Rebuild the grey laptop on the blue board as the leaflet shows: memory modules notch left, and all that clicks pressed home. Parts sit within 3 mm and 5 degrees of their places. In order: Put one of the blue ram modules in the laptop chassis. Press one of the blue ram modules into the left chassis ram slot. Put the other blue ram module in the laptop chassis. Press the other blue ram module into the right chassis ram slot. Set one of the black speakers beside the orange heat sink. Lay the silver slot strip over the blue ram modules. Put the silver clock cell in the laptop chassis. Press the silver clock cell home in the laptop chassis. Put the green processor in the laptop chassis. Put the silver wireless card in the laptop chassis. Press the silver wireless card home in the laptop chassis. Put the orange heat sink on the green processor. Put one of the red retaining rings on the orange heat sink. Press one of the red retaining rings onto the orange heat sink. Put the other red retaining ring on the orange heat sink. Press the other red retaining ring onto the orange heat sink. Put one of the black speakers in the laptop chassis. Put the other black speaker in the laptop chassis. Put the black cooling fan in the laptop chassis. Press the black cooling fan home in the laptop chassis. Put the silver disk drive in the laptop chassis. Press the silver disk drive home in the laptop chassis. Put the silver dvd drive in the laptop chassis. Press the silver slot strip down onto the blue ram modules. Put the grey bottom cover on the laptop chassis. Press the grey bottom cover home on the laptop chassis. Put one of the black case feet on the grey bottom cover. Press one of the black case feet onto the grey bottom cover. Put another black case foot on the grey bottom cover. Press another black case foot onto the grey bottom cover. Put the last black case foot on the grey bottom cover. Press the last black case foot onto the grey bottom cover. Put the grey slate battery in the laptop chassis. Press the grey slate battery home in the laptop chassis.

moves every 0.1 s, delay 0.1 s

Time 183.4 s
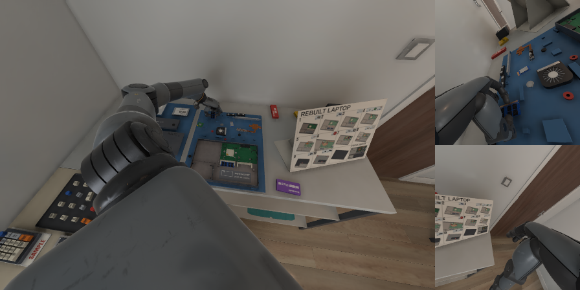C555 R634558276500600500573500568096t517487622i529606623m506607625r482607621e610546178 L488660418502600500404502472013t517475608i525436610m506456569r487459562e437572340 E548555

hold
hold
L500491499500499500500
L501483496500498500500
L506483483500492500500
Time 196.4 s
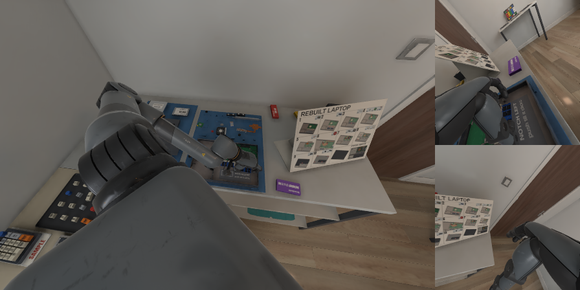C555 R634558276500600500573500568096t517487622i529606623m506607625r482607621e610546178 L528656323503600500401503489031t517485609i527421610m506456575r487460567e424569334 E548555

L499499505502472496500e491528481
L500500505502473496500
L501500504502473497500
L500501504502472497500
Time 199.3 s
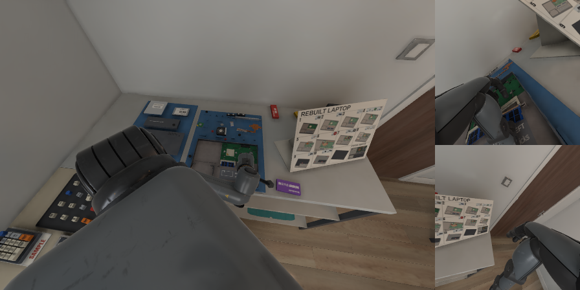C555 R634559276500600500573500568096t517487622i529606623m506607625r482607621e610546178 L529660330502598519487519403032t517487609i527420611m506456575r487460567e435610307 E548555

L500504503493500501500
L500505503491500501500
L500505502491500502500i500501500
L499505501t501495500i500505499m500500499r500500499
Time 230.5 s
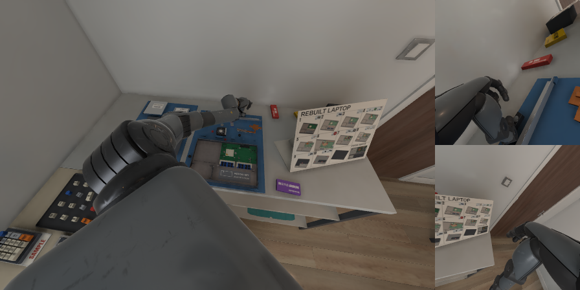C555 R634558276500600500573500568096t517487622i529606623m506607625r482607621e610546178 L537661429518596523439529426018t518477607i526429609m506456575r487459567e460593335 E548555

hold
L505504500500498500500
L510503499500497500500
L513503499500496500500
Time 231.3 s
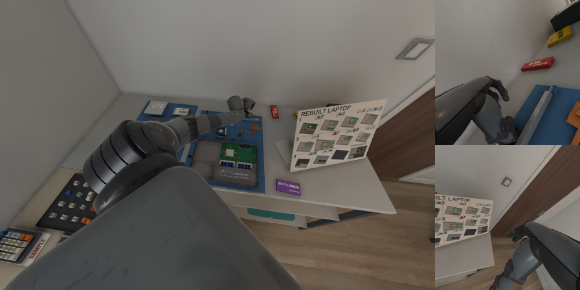C555 R634558276500600500573500568096t517487622i529606623m506607625r482607621e610546178 L543661428516596523445528422018t517477607i526429609m506456575r487459567e468596333 E548555

L515503499500495499500t501502501
L514500500500495500500t500501500
L513499499501494500500
L512499498501495500500t500499500
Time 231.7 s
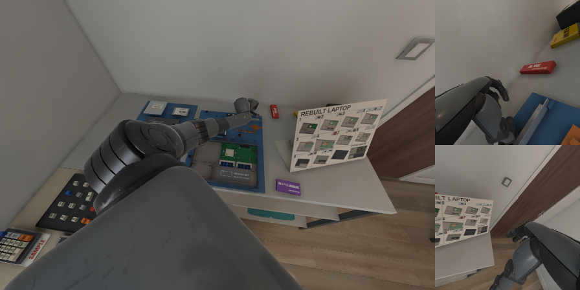C555 R634559276500600500573500568096t517487622i529606623m506607625r482607621e610546177 L549662427514596525451528417020t518479608i526429609m506456575r487459567e476598329 E548555

L509499498500497500500t500499500
L505496499
L501495500500499500500
L499491501
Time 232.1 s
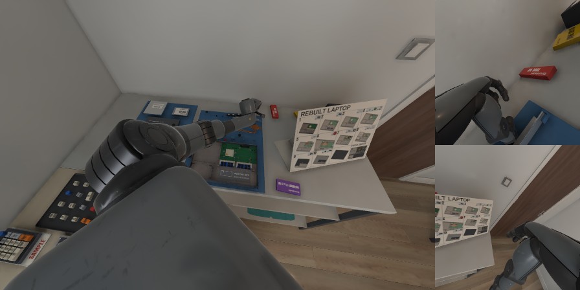C555 R634559276500600500573500568096t517487622i529606623m506607625r482607621e610546178 L553661427513596526456529415019t518478608i526429609m506456575r487459567e481597328 E548555

L500488500
L500492499
L500497500
hold
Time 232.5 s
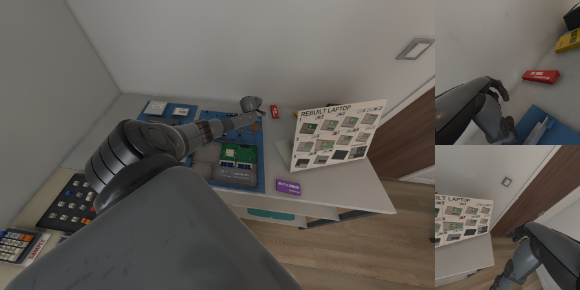C555 R634558276500600500573500568096t517487622i529606623m506607625r482607621e610546178 L553657427513596526456529415019t518478608i526429609m506456575r487459567e479598329 E548555

hold
hold
hold
L497491499499499500500
L494483499497496501500t500497500i500503500
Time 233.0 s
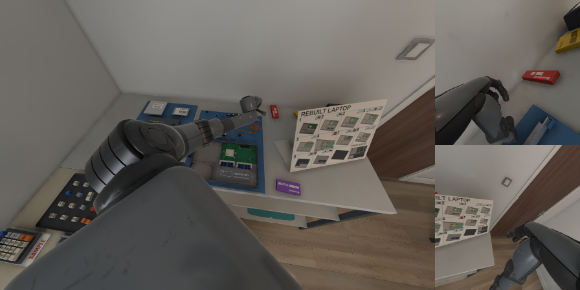C555 R634559276500600500573500568096t517487622i529606623m506607625r482607621e610546178 L553657427513596526456529415019t518478608i526429609m506456575r487459567e479598329 E548555

L484487499491489503500t500495500i500505500
L473495498485482506500i500505500
L469498497482479507500
L469500497481479506500
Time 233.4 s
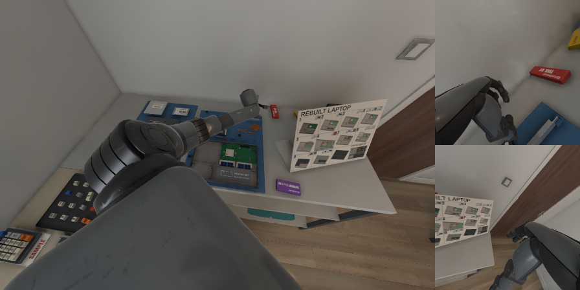C555 R634558276500600500573500568096t517487622i529606623m506607625r482607621e610546178 L546653426505599515470515406013t518474608i526433609m506456575r487459567e475597331 E548555

L469504498481479506500t500501499i500503499m500500499r500500499
L472508498483481506500t500494497i499509496m500500497r500500497
L482513498489488505500t500500499i500501500m500500499r500501500
L492515499496495503500t500495498i500504498m500500499r500500499
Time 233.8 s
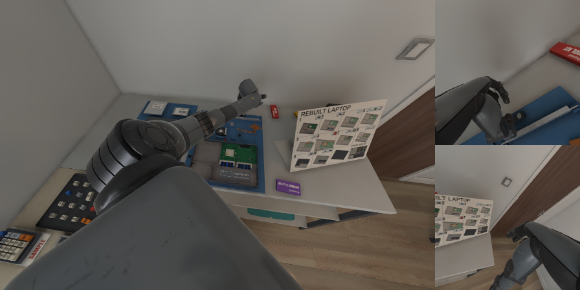C555 R634559276500600500573500568096t517487622i529606623m506607625r482607621e610546178 L532654424497599487500487401010t518473607i525437608m506456574r487459566e480592333 E548555

L498510500499498501500t500502501i501495502m500500502r500500502
Lr500500501
hold
hold
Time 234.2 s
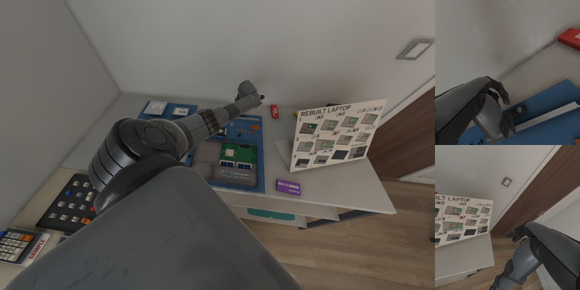C555 R634559276500600500573500568096t517487622i529606623m506607625r482607621e610546178 L530658423495598483505483402008t518471607i525437608m506456575r487460567e484590333 E548555

hold
L501504499
L501508498
L501508499
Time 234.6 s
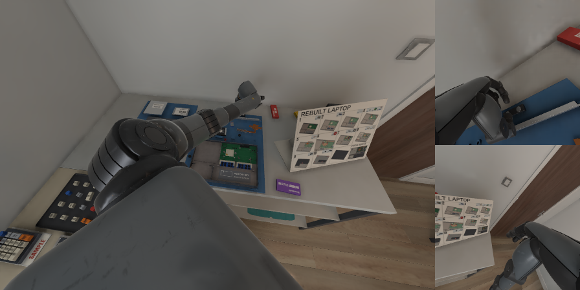C555 R634559276500600500573500568096t517487622i529606623m506607625r482607621e610546178 L530660423495598483505483402010t518472607i526435609m506456575r487460567e485590333 E548555

L501507500
L500507500
L499507500
hold
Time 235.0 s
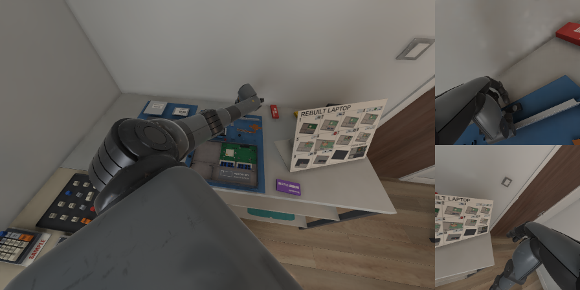C555 R634559276500600500573500568096t517487622i529606623m506607625r482607621e610546178 L531663423495598483505483402010t518472607i526435609m506456575r487460567e487590333 E548555

hold
L501500500500501500500
Lt500496500i500505500
hold
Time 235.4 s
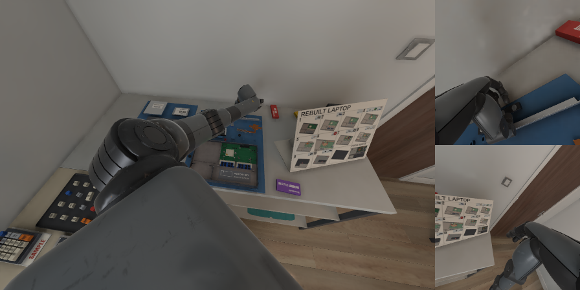C555 R634559276500600500573500568096t517487622i529606623m506607625r482607621e610546178 L531664423495598483505483402010t518472607i526435609m506456575r487460567e487590332 E548555

hold
Lt500498500i500505500
Li500505500
Lt500499500i500505500
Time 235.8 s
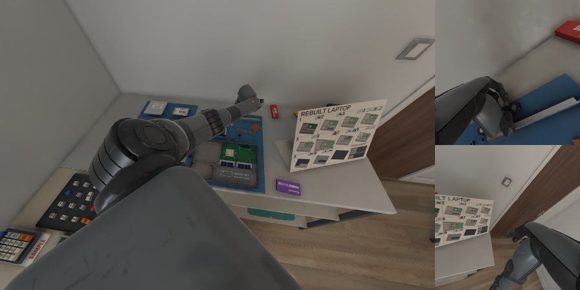C555 R634559276500600500573500568096t517487622i529606623m506607625r482607621e610546178 L531664423495598483505483402003t518468607i525442609m506456575r487460567e488589332 E548555

hold
Li500502498m500500499r500500499
Lt500496498i500503497m500500497r500500497
Lt501495498i500504497
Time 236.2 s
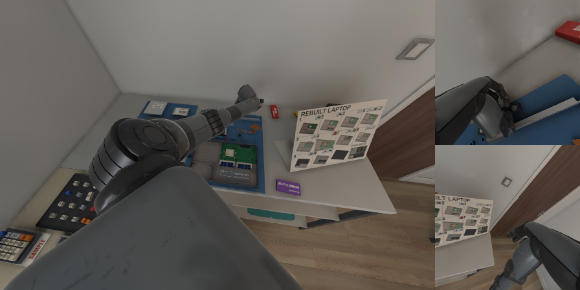C555 R634559276500600500573500568096t517487622i529606623m506607625r482607621e610546178 L531664423495598483505483402002t517469608i525444609m506456575r487460566e488589332 E548555

Lt501494498i500505498m500500497r500500497
Lm500500497r500500497
Lm500500497r500500497
Lm500500497r500500497
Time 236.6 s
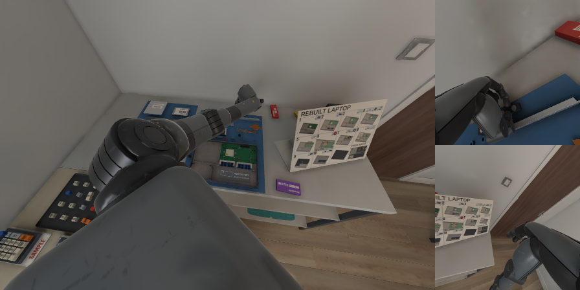C555 R634559276500600500573500568096t517487622i529606623m506607625r482607621e610546178 L531664423495598483505483402002t517468608i525444609m506456571r487460562e488589332 E548555

hold
L500496500m500500497r500500497
L500490500
L501484496
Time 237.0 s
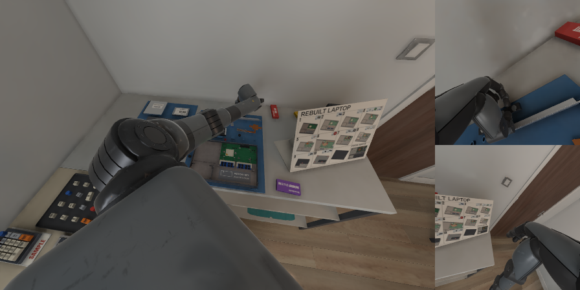C555 R634559276500600500573500568096t517487622i529606623m506607625r482607621e610546178 L531662423495598483504483402002t517468608i525444609m506456567r487460559e487590332 E548555

L503480489500501500500t501494497m500500497r500499498e477510501
L509483478500503500500
L516491463499506500500
L520498454499507500500m500499499r500498499
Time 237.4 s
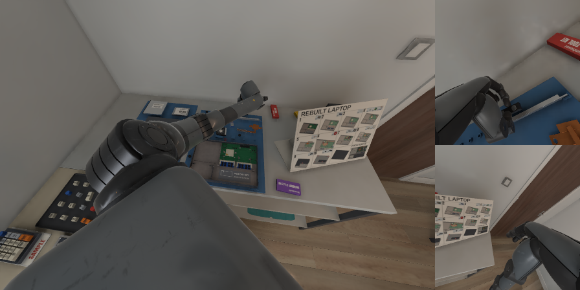C555 R634558276500600500573500568096t517487622i529606623m506607625r482607621e610546178 L534655416494598484501484401002t517468608i525444609m506456564r487459557e479594332 E548555

L521500452500507500500
L522500452500508500500
L522501451499508500500
L520502454499507500500
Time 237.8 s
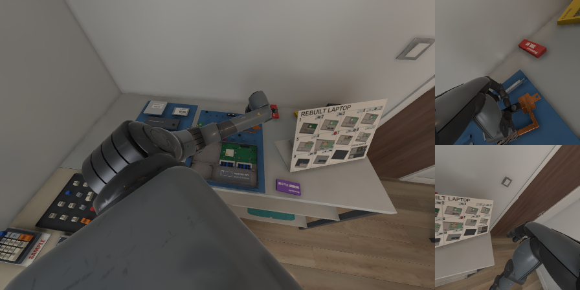C555 R634558276499600500573500568096t517487622i529606623m506607625r482607621e610546178 L543655395492599485490484402002t517468608i525444609m506455564r486457556e472603325 E548555

L518506459499506500500e497509488
L513510471499504500500
L507514486
L503513495499501500500
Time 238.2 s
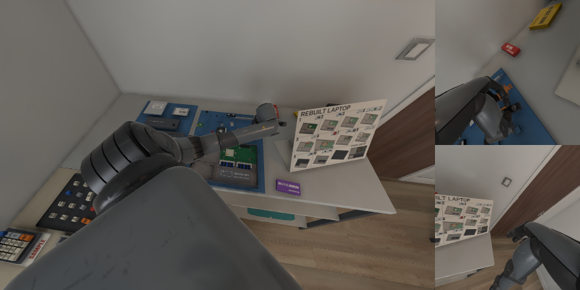C555 R634559276500600500573500568096t517487622i529606623m506607625r482607621e610546178 L550658380491598485482483403002t517468608i525444609m506455564r486457556e470608320 E548555

hold
hold
hold
hold
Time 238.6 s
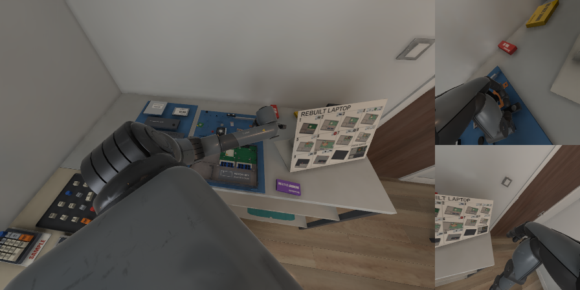C555 R634559276500600500573500568096t517487622i529606623m506607625r482607621e610546177 L550661379491598484482482403002t517468608i525444609m506455564r486457556e471608319 E548555

hold
hold
L500503501500501500500
L500505502499501500500
L500505502
